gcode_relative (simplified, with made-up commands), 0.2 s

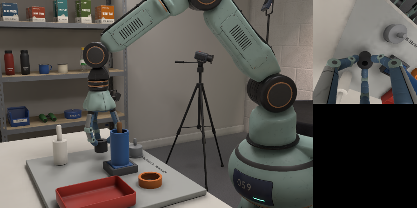R 426 -273 76, -1 1 -100, 14 99 0, 33, tips 0 -24 147, 21 13 146, -22 12 146. Base. Camera 891 564 367, -62 -76 -19, -78 63 0

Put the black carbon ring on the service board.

G91 G1 X-0.5 Y0.1 Z-16.6 A0.0 B0.0 C0.0 S18.8
M100 (index) 1.7 -0.2 0.5
M100 (middle) -1.0 0.4 0.5
